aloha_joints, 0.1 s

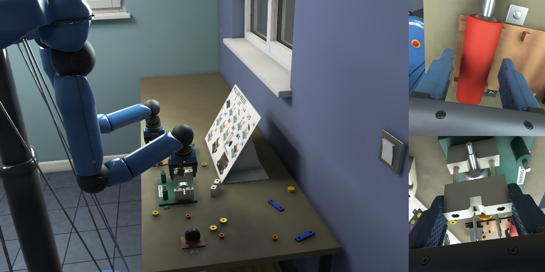R joints -6 -6 112 23 -94 -61, 422 -93 123, 14 40 -91, -95 32 0, 74. L joints 9 3 92 0 -94 -118, 448 277 43, 0 1 -100, 95 -32 0, 57. Torso joints 756. Base. Camera -76 -1279 868, 41 81 -42, 89 -46 -3
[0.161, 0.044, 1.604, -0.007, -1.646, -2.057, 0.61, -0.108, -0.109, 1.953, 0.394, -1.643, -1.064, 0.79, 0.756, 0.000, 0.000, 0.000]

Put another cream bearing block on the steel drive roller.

[0.161, 0.044, 1.603, -0.007, -1.646, -2.058, 0.61, -0.107, -0.117, 1.890, 0.392, -1.577, -1.092, 0.69, 0.756, 0.000, 0.000, 0.000]
